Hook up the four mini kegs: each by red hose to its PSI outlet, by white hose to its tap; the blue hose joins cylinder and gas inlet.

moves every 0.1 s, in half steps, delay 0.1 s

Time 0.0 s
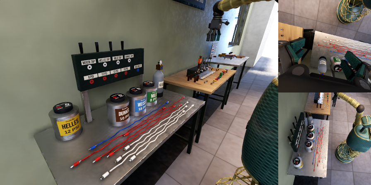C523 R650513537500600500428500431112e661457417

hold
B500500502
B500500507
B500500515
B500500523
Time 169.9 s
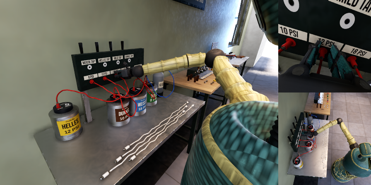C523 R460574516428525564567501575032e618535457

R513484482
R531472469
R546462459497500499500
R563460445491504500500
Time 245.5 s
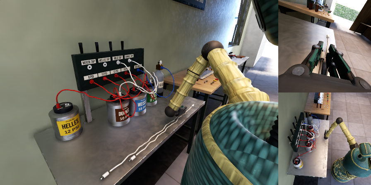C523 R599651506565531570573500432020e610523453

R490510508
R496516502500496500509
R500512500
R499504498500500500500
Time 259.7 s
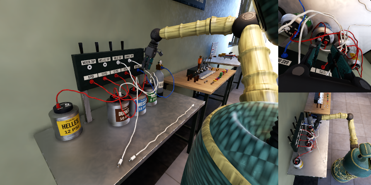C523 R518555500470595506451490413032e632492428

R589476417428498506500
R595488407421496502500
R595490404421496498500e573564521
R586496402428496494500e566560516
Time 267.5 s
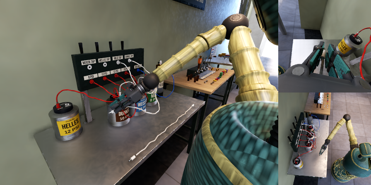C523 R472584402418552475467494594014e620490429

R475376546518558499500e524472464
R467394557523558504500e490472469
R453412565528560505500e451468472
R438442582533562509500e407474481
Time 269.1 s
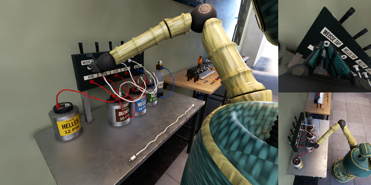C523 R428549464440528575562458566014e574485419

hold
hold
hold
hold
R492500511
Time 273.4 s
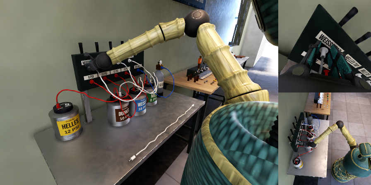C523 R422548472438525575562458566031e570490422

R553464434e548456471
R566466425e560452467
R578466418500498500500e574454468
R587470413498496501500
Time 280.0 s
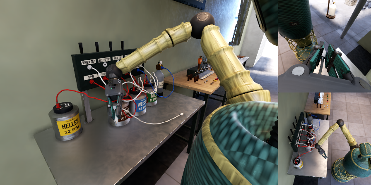C523 R476579376516563424401515491014e575490425

R408456553535440513500e393498438
R396474571536444519500
R390484582536452524500
R391488583538460527500e424514453
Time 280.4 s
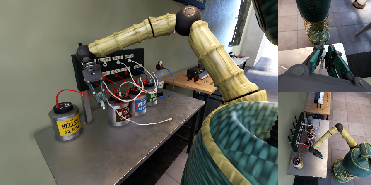C523 R458568387536581454412513454014e553488412

R388486582538468532500e439512460
R386486583538476536500e452508467
R386486583537484539500e463506470
R387486585537494541500e470506475
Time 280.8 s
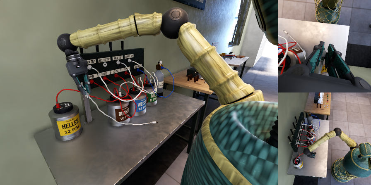C523 R434565404525596486423511437014e539491403

R387488585536502544500e473506476
R388490582536508544500e471508477
R401510573532512537500e470514482
R417540562525512529500e466522489
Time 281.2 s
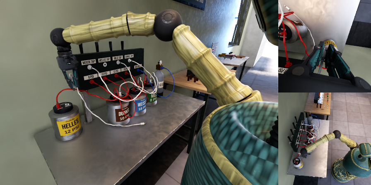C523 R411562422497599511420504440014e531494398

R438574550516508521500
R455600539509504511500e468548516
R464600534e467560527
R466584533e465564524
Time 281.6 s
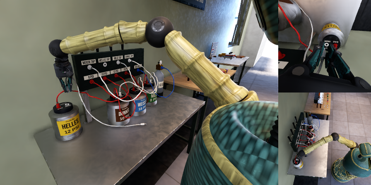C523 R397576433484596524416500446014e523501398

R469554531
R476526522
R486508512
R496502505
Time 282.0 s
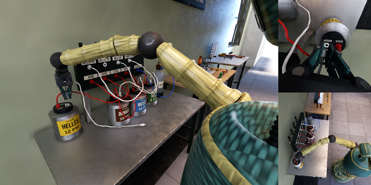C523 R390588439484596524416499446014e516513401

R499500503
hold
hold
hold
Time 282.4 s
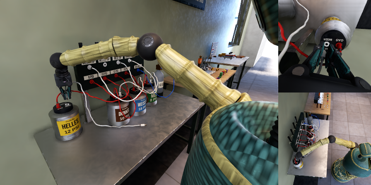C523 R390588440483595525416499446014e516514401

hold
R496512497
R493524495
R490530494
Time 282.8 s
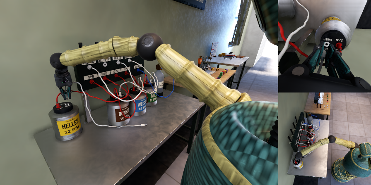C523 R389589440483595525416499446014e515514401

R491528496
R495522496
R498516496
R499512498
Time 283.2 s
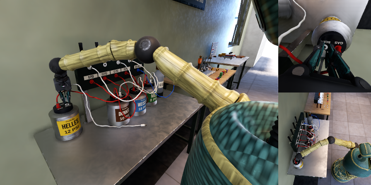C523 R388595439483595525416499446014e513517401

R500512500
R500512500
R500512500
hold
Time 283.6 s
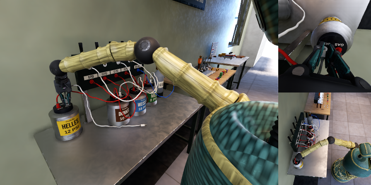C523 R388598439483595525416499446014e513518401

hold
hold
hold
R500518500497498499500
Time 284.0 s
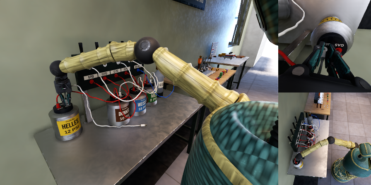C523 R388598439483595525416499446014e513518401

R500530500496498497500
R498538501495500496500
R497540499494500494500e491532512
R497546499
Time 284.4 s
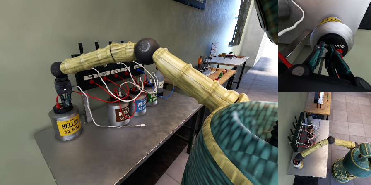C523 R388600439483595525416499445014e512519401

R498546501493500495500
R498544501492500493500
R498544501488500491500
hold
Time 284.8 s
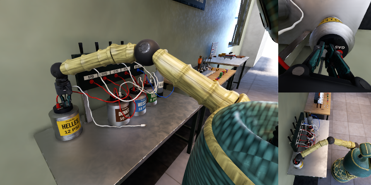C523 R388601439483596524416499445014e512520402

hold
hold
hold
hold
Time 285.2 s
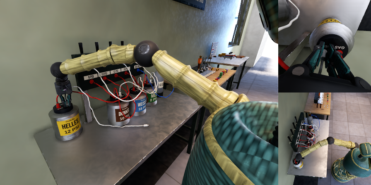C523 R388601439484596522416499445014e512522403

hold
hold
R498542501
hold
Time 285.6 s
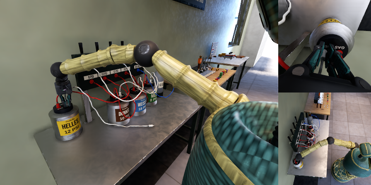C523 R388601439484596522416499445014e512522403

hold
R498532501495500496500
R498518501498500496500
R498506501499500498500
R498500501500500500500
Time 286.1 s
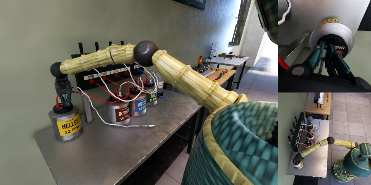C523 R388601439485596522416499446014e512521403

R500496500
R500496500500500500518
hold
hold
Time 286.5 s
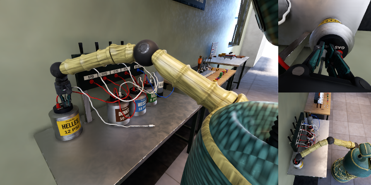C523 R388601439485596522416499446015e512520402

hold
hold
R503494496
R508484493
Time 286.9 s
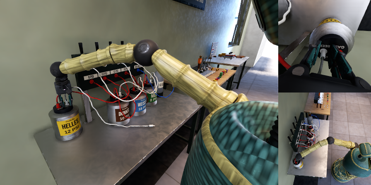C523 R388600439485596522416499446032e512520402

R516466487
R524446478
R530420472e538442495
R534402470e542438493
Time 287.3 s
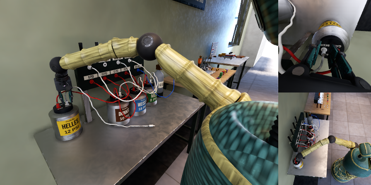C523 R391591435484596523416499445032e515514401

R539400467499496498500e545436487
R546404459499490494500e549436485
R560426444500482488500e552436487
R576454431502472483500e559436490
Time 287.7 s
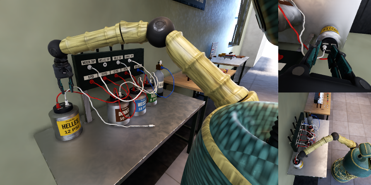C523 R400571427486596522419501441032e525500398

R591478420504466477500e562438488
R598488414504464475500e562442484
R602494407506462474500e559446479
R602496407508462473500e554448474
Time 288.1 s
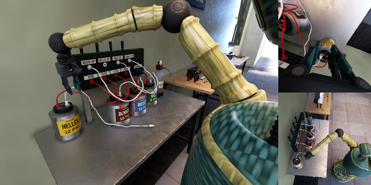C523 R419566409495597523437515423032e539486395

R601498410510464472500e549450468
R601498410511466471500e543454462
R603498409513470470500e539456455
R603496409514472472500e535458448
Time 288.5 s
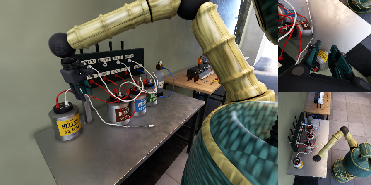C523 R441565390506595531464531412032e550474388

R600504424516474471500e529464450
R598514446517476468500e522474458
R593534483516480466500
R590554521516482466500
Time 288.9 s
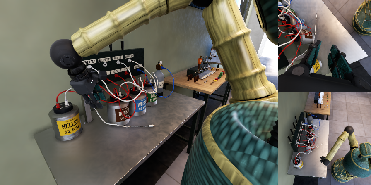C523 R462567375518587545489547413032e557466377

R585568551514484467500e495504507
R584574565514486467500e487512518
R585580574513488465500e479518521
R585580574512488464500e470522521
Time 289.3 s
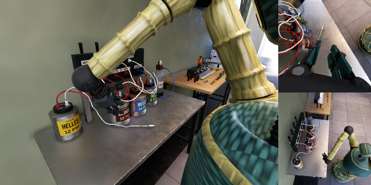C523 R481582386532576557511556418032e557466378

R584578573511490462500e465526524
R584578573508490461500e461532528
R582580574504490461500e459538534
R582580574501490461500e455544539
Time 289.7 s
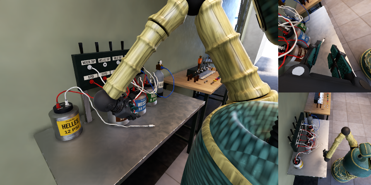C523 R499598402546561564533555423032e551472383

R582580574497490458500e455550543
R584580573495490457500e455556547
R584580573493488458500e458560553
R584580573490488457500e461566558
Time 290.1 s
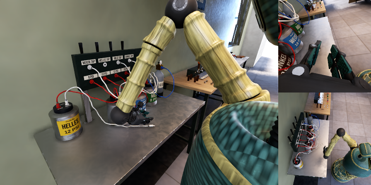C523 R517615417558547566553539425032e542482392

R581580572487488457500e465570561
R579580573484488459524e469572560
R560572572485496465500e477572561
R533562573485508472500e485572563
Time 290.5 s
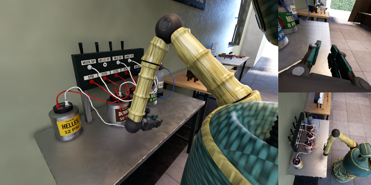C523 R534632433565535567567513427032e535496405

R495550574488528482500e491572562
R459538575492546490500e493576561
R441532567498550496500e488578552
R442532557499544498500e485576543
